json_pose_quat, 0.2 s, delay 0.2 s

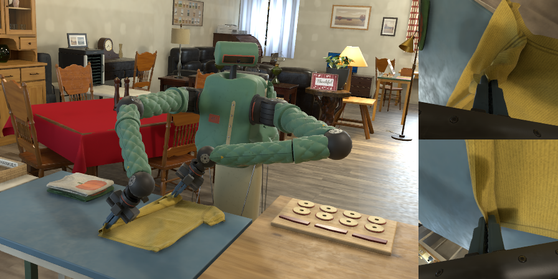R 1008 -34 37, 13 -58 -80, 1 81 -59, 3. L 670 41 60, 22 -55 -81, -25 76 -59, 3. Base. Camera 2171 892 746, -87 -41 -25, -44 90 6
{"right": {"position": [1.008, -0.034, 0.037], "rotation": [0.063, -0.017, 0.949, -0.307], "gripper": 0.003}, "left": {"position": [0.670, 0.041, 0.060], "rotation": [0.064, -0.157, 0.937, -0.305], "gripper": 0.003}, "base": [0.000, 0.000, 0.000]}

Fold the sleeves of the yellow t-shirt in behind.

{"right": {"position": [1.008, -0.040, 0.045], "rotation": [0.056, -0.013, 0.965, -0.255], "gripper": 0.002}, "left": {"position": [0.668, 0.013, 0.096], "rotation": [0.056, -0.084, 0.962, -0.253], "gripper": 0.000}}
